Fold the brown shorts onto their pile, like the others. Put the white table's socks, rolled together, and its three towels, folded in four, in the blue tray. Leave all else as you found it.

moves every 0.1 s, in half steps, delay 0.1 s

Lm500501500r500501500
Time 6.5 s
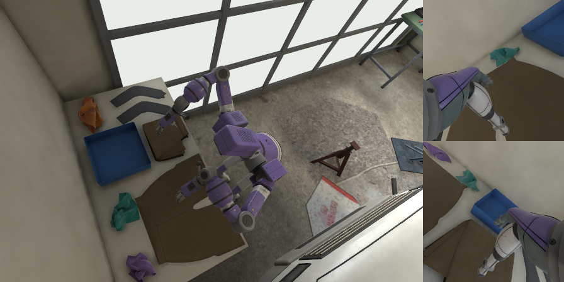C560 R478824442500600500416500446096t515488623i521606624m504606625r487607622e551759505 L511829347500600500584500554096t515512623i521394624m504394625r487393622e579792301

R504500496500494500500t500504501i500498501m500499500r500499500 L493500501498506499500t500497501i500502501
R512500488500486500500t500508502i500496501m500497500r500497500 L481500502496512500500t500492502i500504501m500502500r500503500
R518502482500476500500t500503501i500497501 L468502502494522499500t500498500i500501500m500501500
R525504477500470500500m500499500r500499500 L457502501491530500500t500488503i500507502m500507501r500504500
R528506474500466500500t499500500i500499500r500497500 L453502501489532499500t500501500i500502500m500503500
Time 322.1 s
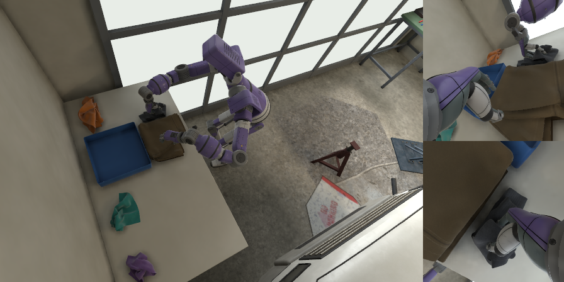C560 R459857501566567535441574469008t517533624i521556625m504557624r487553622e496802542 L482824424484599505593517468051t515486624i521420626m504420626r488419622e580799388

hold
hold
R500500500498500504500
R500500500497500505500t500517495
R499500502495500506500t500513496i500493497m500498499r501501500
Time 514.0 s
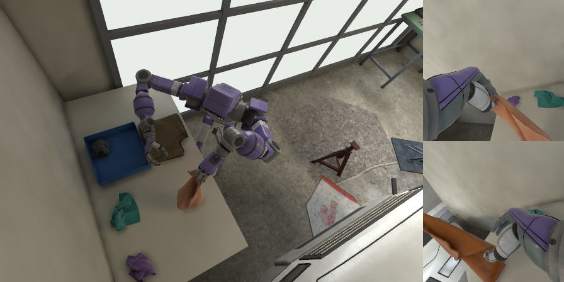C560 R476800383580521445443500418048t515515625i521578625m504578625r487579622e440783503 L521740341473594478557534575000t514457622i520444625m504444624r487448622e607749379

hold
hold
hold
hold
hold
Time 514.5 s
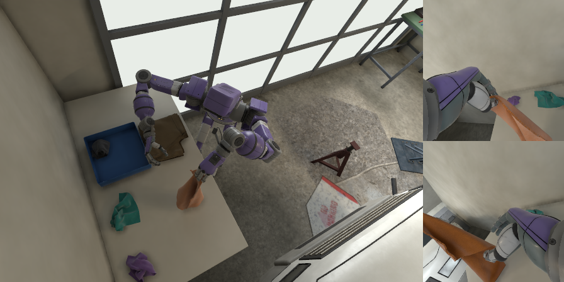C560 R476800383580521445443500418048t515515625i521578625m504578625r487579622e440783503 L521740341473594478557534575000t514457622i520444625m504444624r487448622e607749379

hold
hold
hold
hold
hold
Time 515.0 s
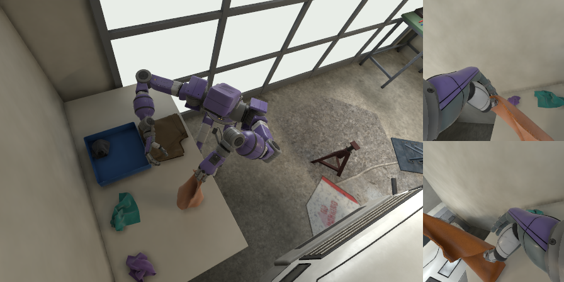C560 R476800383580521445443500418048t515515625i521578625m504578625r487579622e440783503 L521740341473594478557534575000t514457622i520444625m504444624r487448622e607749379

hold
hold
hold
hold
hold
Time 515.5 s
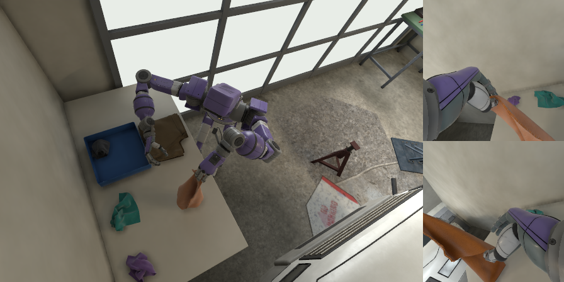C560 R476800383580521445443500418048t515515625i521578625m504578625r487579622e440783503 L521740341473594478557534575000t514457622i520444625m504444624r487448622e607749379

hold
hold
hold
hold
hold
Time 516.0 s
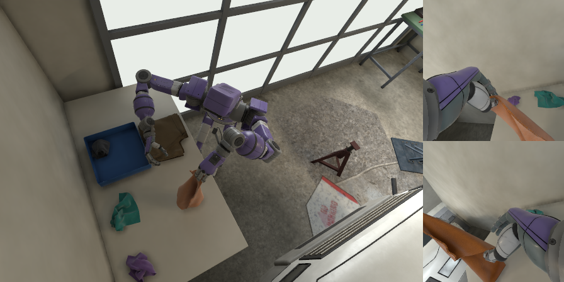C560 R476800383580521445443500418048t515515625i521578625m504578625r487579622e440783503 L521740341473594478557534575000t514457622i520444625m504444624r487448622e607749379

hold
hold
hold
hold
hold
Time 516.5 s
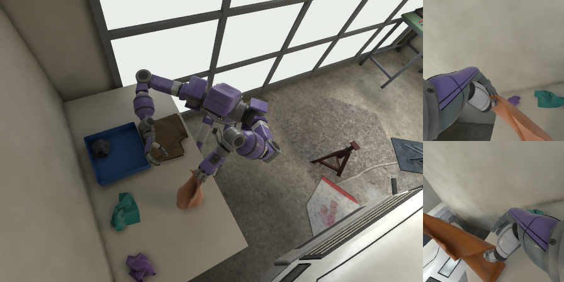C560 R476800383580521445443500418048t515515625i521578625m504578625r487579622e440783503 L521740341473594478557534575000t514457622i520444625m504444624r487448622e607749379

hold
hold
hold
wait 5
Re500510500 Le500498500
hold
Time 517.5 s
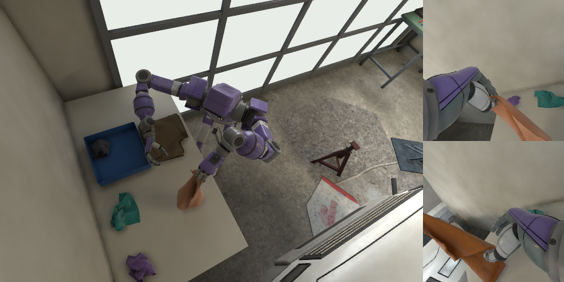C560 R476800383580521445443500418048t515515625i521578625m504578625r487579622e440783503 L521740341473594478557534575000t514457622i520444625m504444624r487448622e607749379

hold
hold
Re500510500 Le501500498
R503500499t500501500i500499500r500499500
R507496499
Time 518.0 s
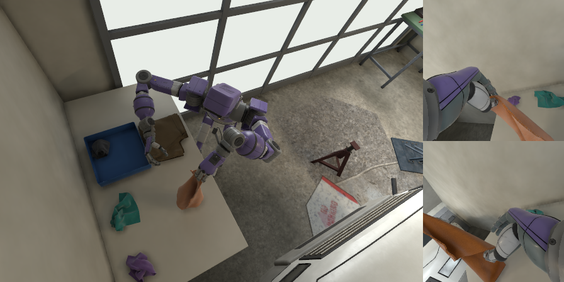C560 R476800384580521445443501418048t515515625i521578625m504578625r487579622e440785504 L521740341473594478557534575000t514457622i520444625m504444624r487448622e607749379

R516496499502502501500
R518492500503502504500
R522490500t500501500m500499500
R528488498503504504500
R529486494503506504500
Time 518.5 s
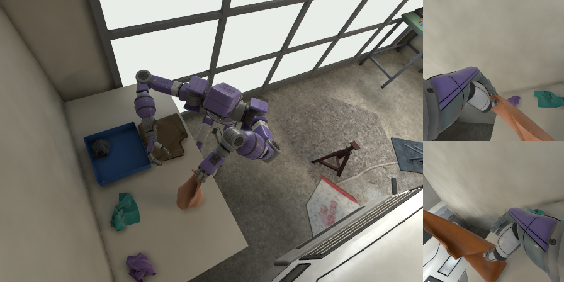C560 R479799383580523445443500418046t515516625i521577625m504577625r487578622e440784503 L521740341473594478557534575000t514457622i520444625m504444624r487448622e607749378

R533482492503506504500m500499500r500499500
R538480490504506504500t500501500i500499500
R548480488505508507500
R556478485505508509500t500503500i500499500m500499500r500499500
R558478482505508509500t500507499i500496500m500498500
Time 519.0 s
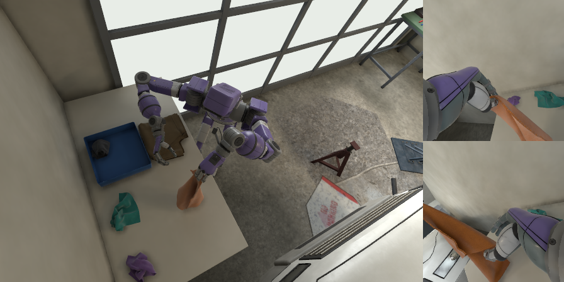C560 R489795381576529441439501421044t516517625i521577625m504576625r487577622e439783498 L520740341473594478557534575000t514457622i520444625m504444624r487448622e607749378

R557478479505508507500t499500500i500499500m500499500e490486430 Le502500501
R556482476506508505500
R555486474506508505500m500501500
R555486469504508506500t500499500
R553492466503508504500
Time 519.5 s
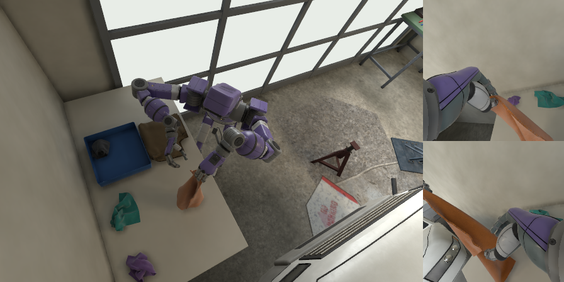C560 R503790376569536438433500426042t515518625i521575625m504575625r487576622e437778479 L520740341473594478557534575000t514457622i520444625m504444624r487448622e607749379

R552500463
R546510460502502501500e518490419
R542522460e519494425
R532524467
R523520476
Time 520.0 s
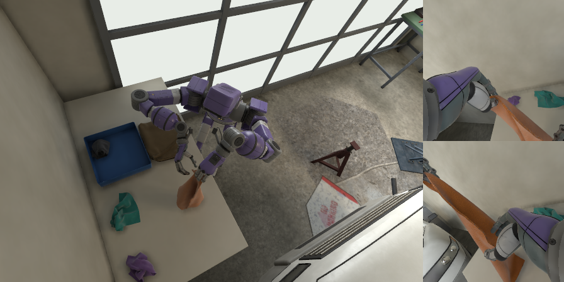C560 R516791366566539436430500428042t515518625i521575625m504576625r487576622e441775457 L521740341473594478557534575000t514457622i520444625m504444624r487448622e607749379

R512512488
R504506496
hold
hold
hold
